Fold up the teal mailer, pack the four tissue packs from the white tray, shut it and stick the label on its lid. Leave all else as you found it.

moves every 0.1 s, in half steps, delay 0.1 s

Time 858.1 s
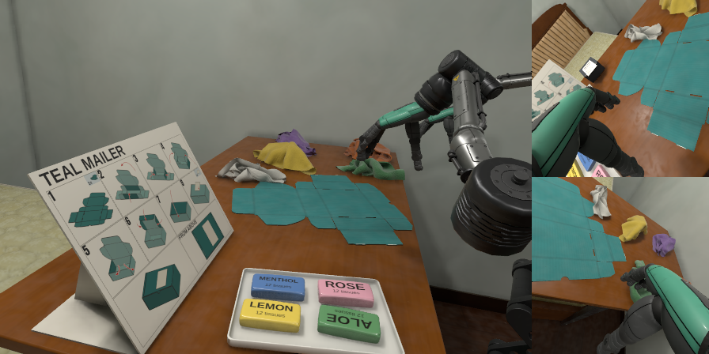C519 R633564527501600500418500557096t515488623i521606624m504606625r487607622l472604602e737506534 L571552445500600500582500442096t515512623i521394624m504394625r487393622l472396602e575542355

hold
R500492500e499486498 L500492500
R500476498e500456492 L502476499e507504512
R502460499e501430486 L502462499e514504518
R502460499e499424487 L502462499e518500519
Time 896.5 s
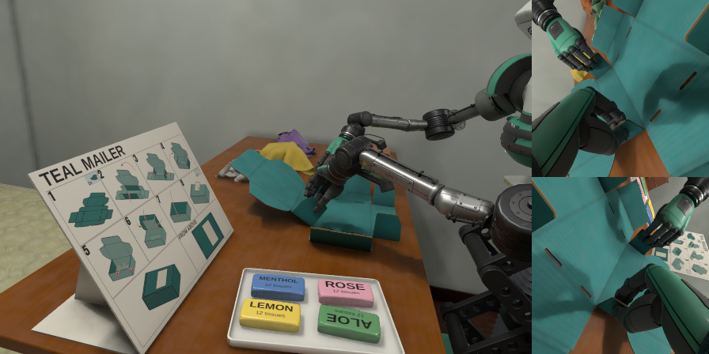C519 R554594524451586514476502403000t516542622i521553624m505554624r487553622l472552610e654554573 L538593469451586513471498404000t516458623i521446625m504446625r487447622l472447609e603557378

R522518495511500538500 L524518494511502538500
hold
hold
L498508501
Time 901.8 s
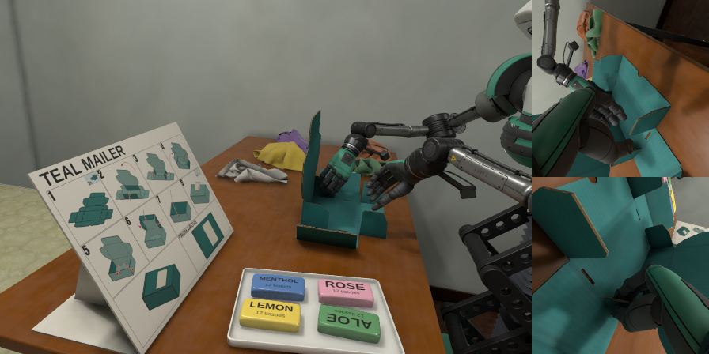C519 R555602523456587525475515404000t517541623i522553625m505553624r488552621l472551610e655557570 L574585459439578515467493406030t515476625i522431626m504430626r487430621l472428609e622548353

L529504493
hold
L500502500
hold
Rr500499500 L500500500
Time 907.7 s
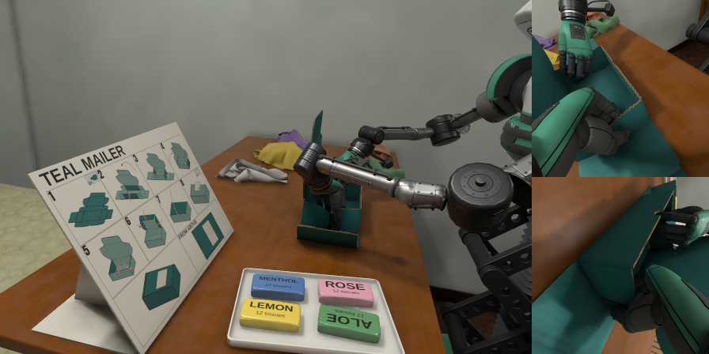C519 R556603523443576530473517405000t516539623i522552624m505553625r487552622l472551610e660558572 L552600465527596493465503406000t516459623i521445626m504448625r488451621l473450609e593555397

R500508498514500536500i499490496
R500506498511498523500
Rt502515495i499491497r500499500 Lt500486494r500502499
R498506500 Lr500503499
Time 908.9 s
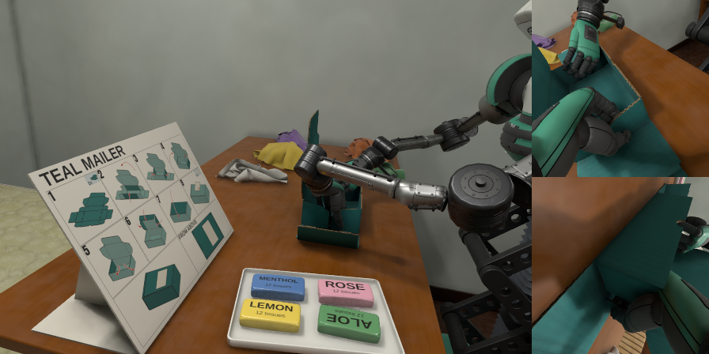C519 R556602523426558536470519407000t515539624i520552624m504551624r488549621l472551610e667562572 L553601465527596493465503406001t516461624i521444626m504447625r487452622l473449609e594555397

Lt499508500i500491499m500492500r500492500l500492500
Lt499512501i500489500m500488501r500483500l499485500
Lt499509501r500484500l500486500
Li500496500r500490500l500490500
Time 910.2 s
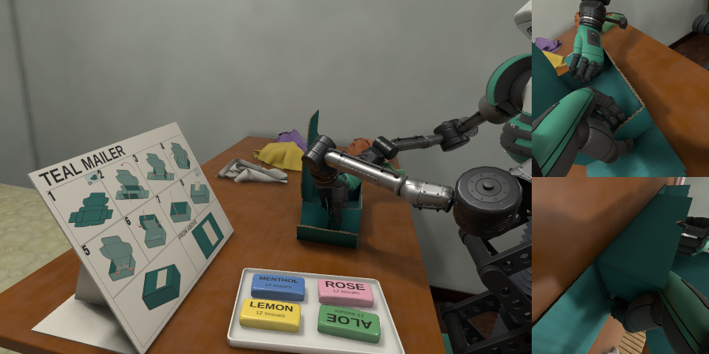C519 R556602523426558536470519407000t515540623i520552625m504551624r488549621l472551610e667562572 L552596467516599497468502405026t515474624i521432625m504432625r487432622l473430609e595555392

L470434431543494517500l500499500
L459466399546498507500i500499500m500499500r500499500l500499500
L452492383547502503500
L454508386545504501500t500501500i500499500m500499500r500499500l500499500
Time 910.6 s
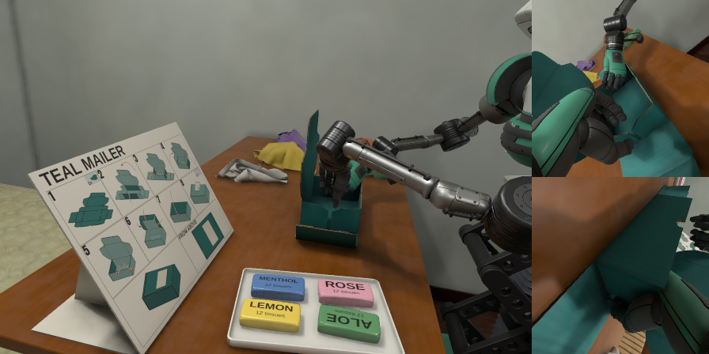C519 R556602523426558536470519407000t515540623i520552625m504551624r488549621l472551610e667562571 L546581456501597525470524408029t515475624i521431625m504431626r487431622l472429609e602554376

Rm501494497 L459524399542504498500
L467534418535502498500
L480540446527502498500
L489536469519502498500
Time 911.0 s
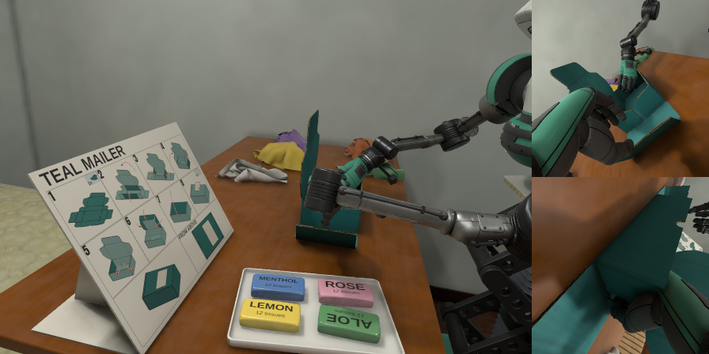C519 R556602523426558536470519407000t515540623i520552625m505552624r488549621l472551610e668562572 L538584436501585553469550420031t515476624i521430626m504430626r487430622l472428609e606557373

hold
L499508498502500500500
hold
hold
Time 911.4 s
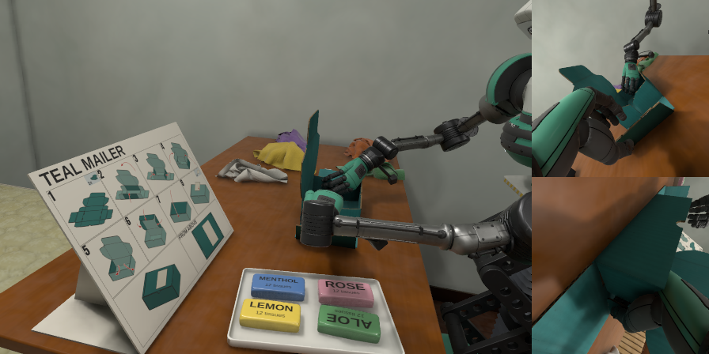C519 R556602523426558536470519407000t515540623i520552625m505552624r488549621l472551610e668562572 L536589432502580560468558425031t515476624i521430626m504430626r487430622l472428609e605558376

hold
hold
Rt506535480i499479488r500498499 L498500501
hold
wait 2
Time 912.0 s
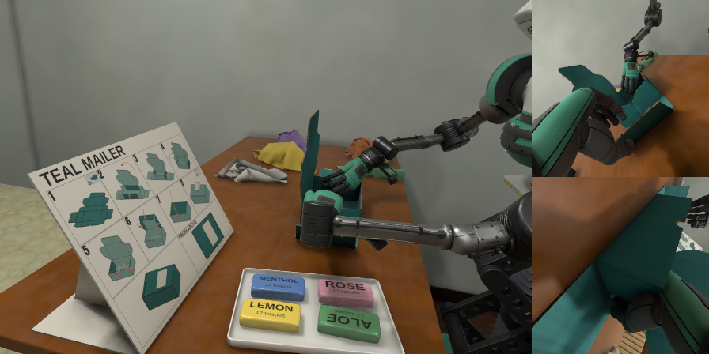C519 R556602523426557536470519407000t516540623i521552624m505552624r488549621l472551610e668562572 L536589432502580560468557425031t515476624i521430626m504430626r487430622l472428609e605558376

L496494507
L496492517500502500500t500498500i500502500m500502500r500502500l500502500
L501512529t500495499i500503499m500502499
L506538534t500498500i500502500m500503500
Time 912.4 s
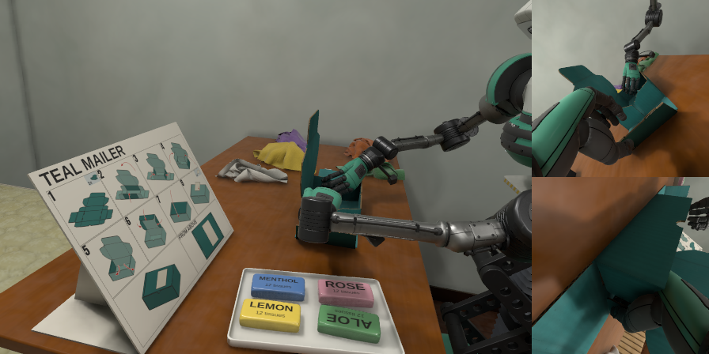C519 R555602523426557536469519407000t516540623i521552624m505552624r487549621l472551610e668562571 L536588435502580560467557425029t515475624i521431625m504431625r487431622l472429609e604558377

L508550535t500499500i500501500m500501500r500504500l500504500e501514515
L507546531t501490498i500505499m500503499r500506500l500506500
L506536526t500499500i500502500m500502500r500502500l500502500
L507528522t500498500i500504500m500505500r500505500l500505500
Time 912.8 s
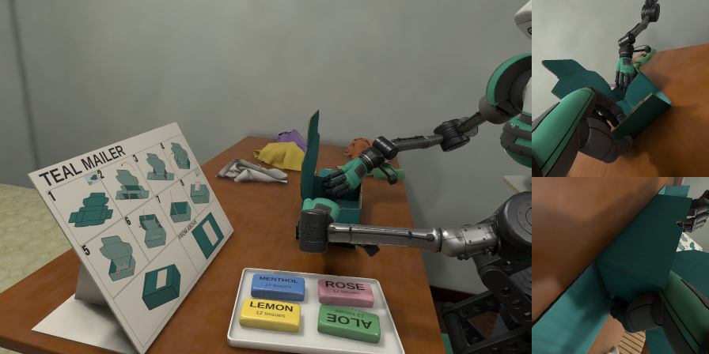C519 R555602523426557536469519407000t516540623i521552624m505552624r487549621l472551610e668562572 L537598442503580560467557425019t516469623i521435625m504434625r487436622l472434609e604560380

L506516518498500501500t499500502r500505500l500504500
L506504516496500501500t500498501i500504500m500505500l500506500
L504488515493498502500t500496500i500504500m500505500r500504500
L504478515491498502500t500494499i500504500m500505500
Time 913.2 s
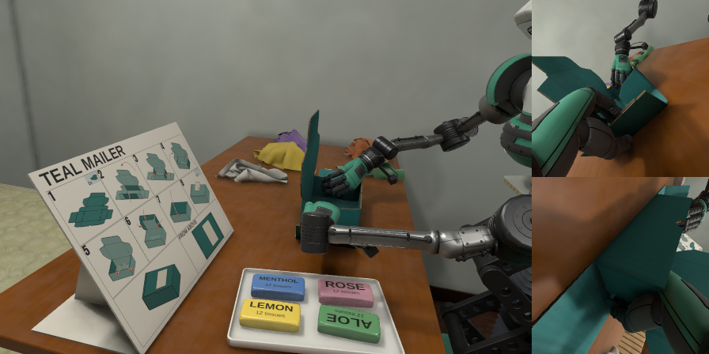C519 R555602523426557536469519407000t516540623i521552624m505552624r487549621l472551610e668562572 L539600445502581558467556424014t515468625i521439625m504439625r487441622l472439610e605562382

L504468515491498502500t500497499i500501500m501500500r500503500l500502500
L504466517491498502500t501489497i500503499m500501499l500502500
L507462522489498503500t502482493i500507497m500503498
L508462527485498504500t503477491i499510496m500505498
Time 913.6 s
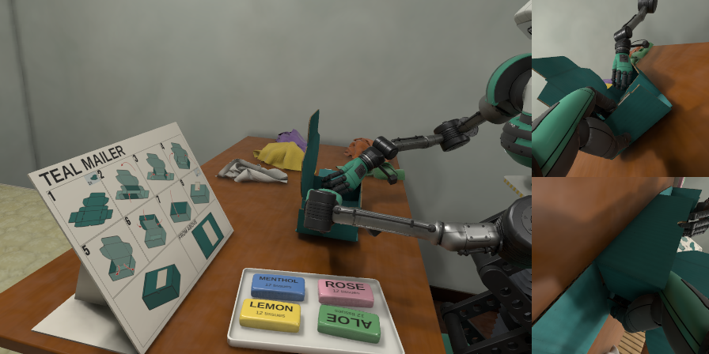C519 R555602523426557536469519407000t516540623i521552624m505552624r487549621l472551610e668562572 L539594448500585552468550419006t515463623i521442625m504442625r487444622l472442610e606561379

L508464533480496507500l501502499
L509466539475496508500t502481492i499507497m500503499r500502500l501503499
L512468544473494508500m500503499
L513472548474494506500t501487495i500506498l500502500
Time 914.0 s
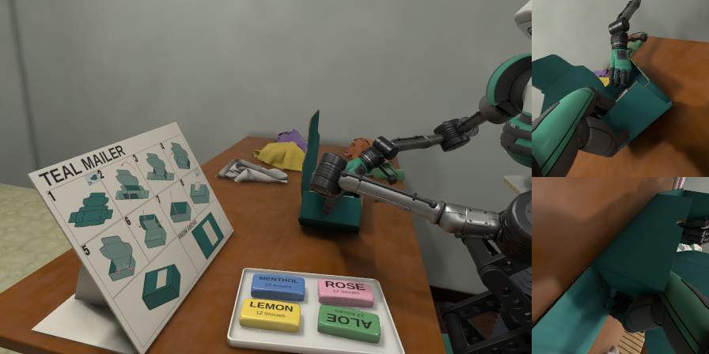C519 R555602523426557536469519407000t516540623i521553624m505551624r488549621l472551610e668562572 L541587454494592538467534412000t515459622i520445623m504445624r487445622l472441609e605558376

L514478553476496506500t501496499i500502500m500501500r500500499l500501500
L512480550482496506500t501500500i500499500m500499500r500499500l501500500
L506464524500500500500t500500499i500498500m500498500r500498500l500499500e489486503
L496446491518502494500t500497499i500500499m501500500r500499500l500501500
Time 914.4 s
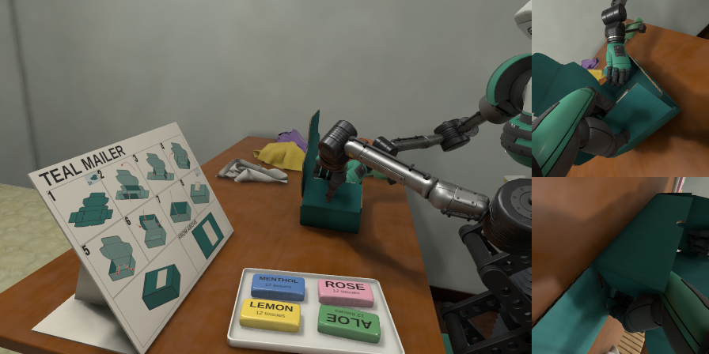C519 R555602523426557536469519407000t516540623i521553624m505551624r488549621l472551610e668562572 L543582464489597523469518407002t515462623i520445623m504445624r487444622l472440610e601555379

L486438464529504493500t500497499i500499500m500499500l500500499
L485450453531506491500t500501499i500497500m500497500r500497500l500497500
L481464444531506491500t500509500i500490501m500490500r500491500l501492500
L477486435529504493500t500507501i501494501m500494501r500493500l500494500
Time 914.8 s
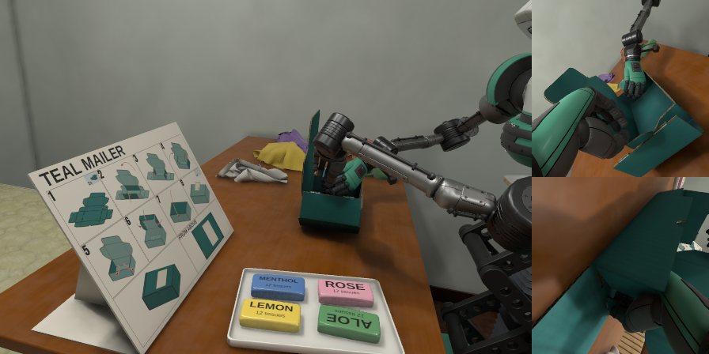C519 R555602523426557536470519407000t516540623i521553624m505551624r488549621l472551610e668562572 L541570457495591541467538413004t515462622i520443623m504442624r487442622l472438609e601553376

L469518416528502494500t500510502i501490502m500491502r500491500l500492500
L465550405527500498500i501495501m500495501l500495500
L469574416523500499500t500509501i500492501m500492501r501492500l500493500
L478586445516500500500t500503500i500499500m500498500r501499500l500499500
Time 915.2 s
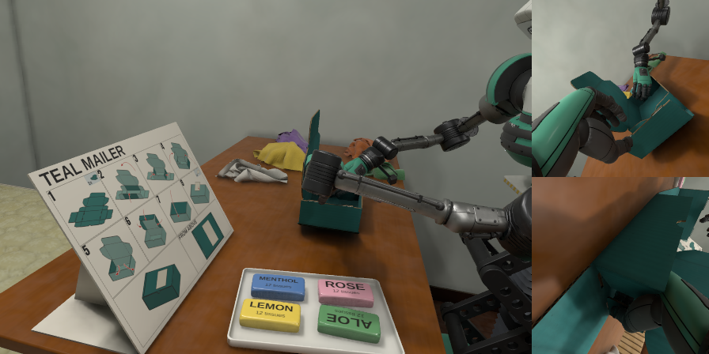C519 R555602523426557536470519407000t516540623i521553624m505551624r488549621l472551610e668562572 L535575440498580559467555423026t515473624i521432625m504432625r487431622l473429610e604555374

L494582492510502500500t500505500i500496500m500496500r500496500l500496500
L506570534506502499500
L513540555507502498500r500497500
L516512560509502496500e504516519
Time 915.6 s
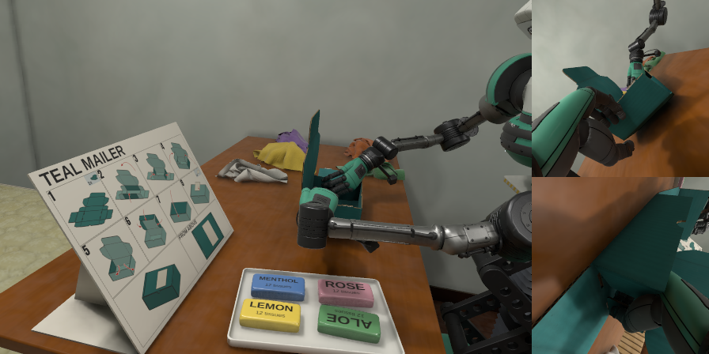C519 R555602523426557536470519407000t516540623i521553624m505551624r488549621l472551610e668562572 L535590440499575566467562429035t515478624i521428625m504428625r487427622l473425610e604560380

L515494563511502497500e502514517
L516488568513504497500m500499500e504516519
Rt504536480m499495498r500499500 L516486568e504516519
L517484566
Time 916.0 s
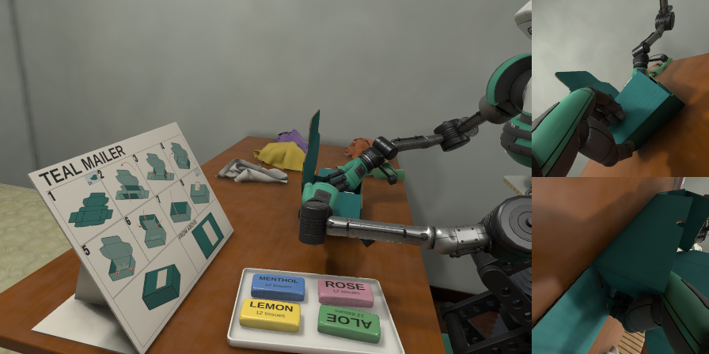C519 R555602523426557536470519407000t516540623i521553624m505551624r488549621l472551610e668562572 L538589454502569572467569435036t515479624i521428625m504427625r488426622l473425610e605563384

L516486560
L514492553i500499501
L510498542i500498501
L509500531
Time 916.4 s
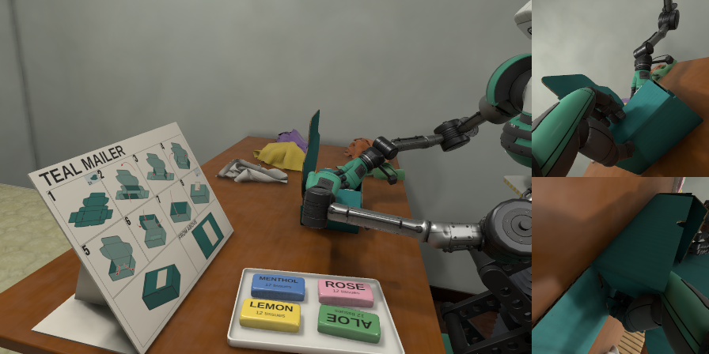C519 R555602523426557536469519407000t516541623i521553624m503552625r487549621l472551610e668562572 L541586466502569572467569435037t515479624i521427626m504427625r488426622l473425610e606566387

L504500517
L501502506
hold
Li500501499
L500502502498498501500i500502499
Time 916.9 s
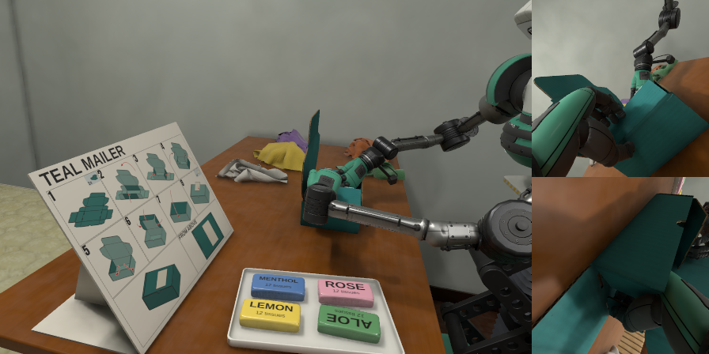C519 R555602523426557536469519407000t516541623i521553624m503552625r487549621l472551610e668562572 L542587469502569572467569435039t515480624i521425626m504427625r488426622l473425610e606567389

L505504512480494507500
L512508519459488515500t500500501l500499500
L512512519449486523500
L510514517450484527500t500501500m500499500r500499500
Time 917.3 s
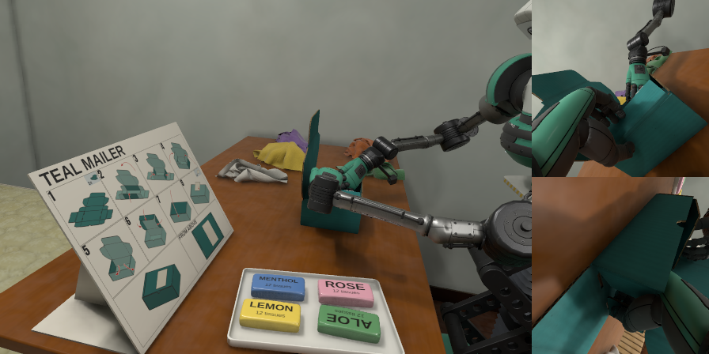C519 R555602523426557536469519407000t516541623i521553624m503552625r487549621l472551610e668562572 L543588470495579561467557425038t515480624i521426625m504427625r488426622l473425610e607566385

L509516515454482530500e494474466
L507522512457482533500t500500499m499500500
L506526508460482536500m500501500
L507526506464482537500t500497500i500499500m500503500r500503500l500501500
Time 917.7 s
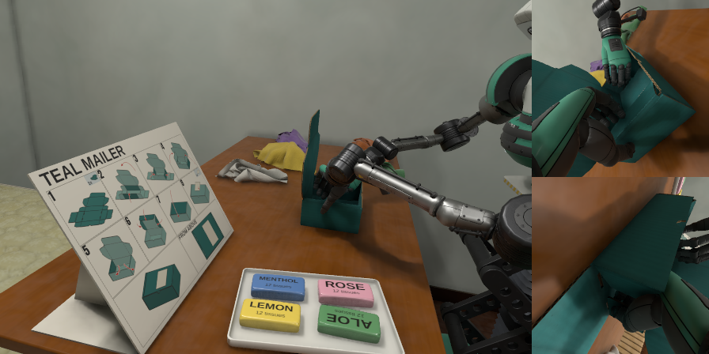C519 R555602523426557536469519407000t516541623i521553624m503552625r487549621l472551610e668562572 L544592472471591529469520407039t515481624i521427625m504426625r488425622l473424610e606561379

L505520503475484535500t501492499i500503500m501502500r500506500l500505500
L502516499487488530500
L501514494498496526500i500505500m500501500r500504500l500505500
L500512492505502524500t500494499i500505499m500502499
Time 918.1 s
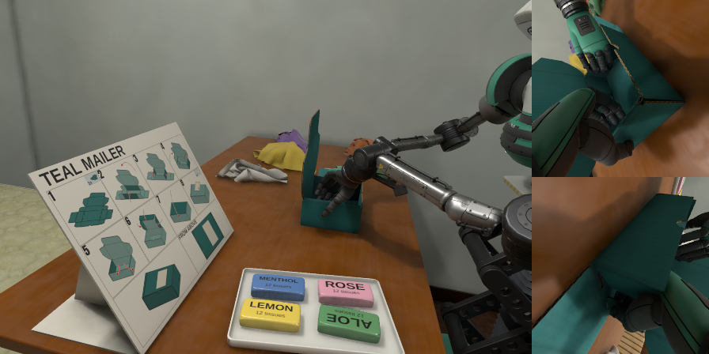C519 R555602523426557536469519407000t516541623i521553624m503552625r487549621l472551610e668562572 L544596472448585508479496402033t515476624i521427625m504428625r488430622l473428610e607561376

L498510491510504519500t500495499i500505499r500502500l500502500
Rt503535479i498477488 L498508489515508514500t500495499m500502499r500502500l500502500
L495512486520514509500t501495499i500505499m500502500
L492516484523520506500t501495499i500506499
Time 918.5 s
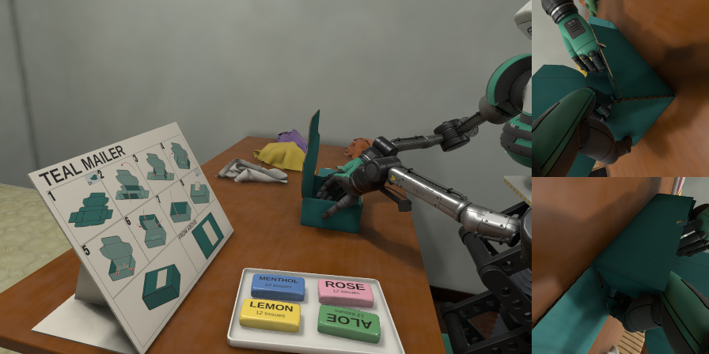C519 R555602523426557536469519407000t516541623i521553624m503552625r487549621l472551610e668562572 L544597471437576515477499403026t515471623i521429625m504430624r488433622l473431610e612561371

L491520485524522504500t501495499i500508499m500502500r500501500l499501500
L495522488521518505500t500496500i500509499m500502500l499502500
L496524493514510503500t500495499i500510498m500503499r500502500
L497524497504504501500t500494499i500511498m500504500l500502500
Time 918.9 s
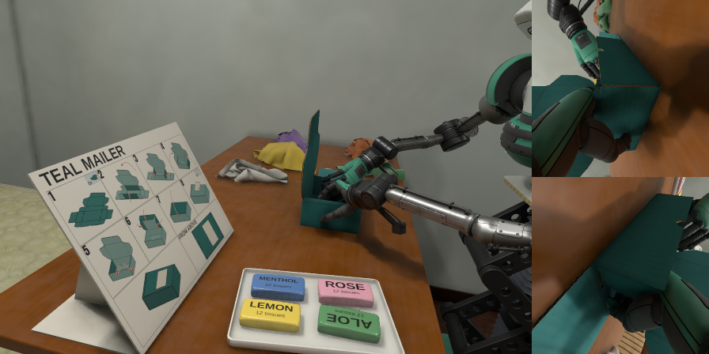C519 R556602523426557536469519407000t516541623i521553625m503552625r487549621l472551610e668562572 L543599470437569536463514408020t516467622i521430625m504432624r488434622l472432610e615559367

L497526497t501490497r500502500
L497528497t501489497i500510498m500503499l500502500
L497528497t502488496i500510498m500503499r500502500
Lt502487496i500511498m500504499l500502500
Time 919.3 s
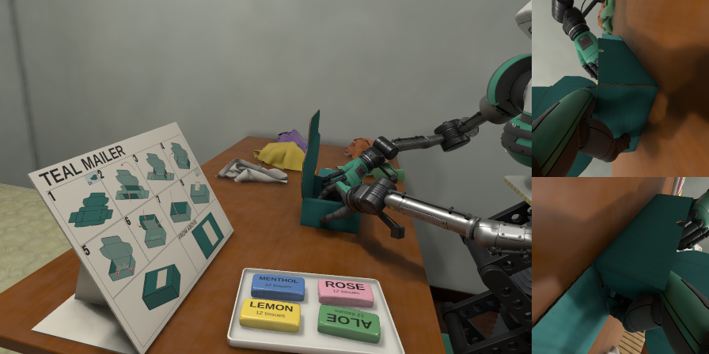C519 R556602523426557536469519407000t516541623i521553625m503552625r487549621l472551610e667562571 L543600470438568538462516409017t515466622i521433625m504435624r488437622l472435610e615560367

Lt503486495
Lt503485495i500511497m500504499r500501500
Lt503483495i499512497m500504499r500501500l500501500
Lt503482494m500505499
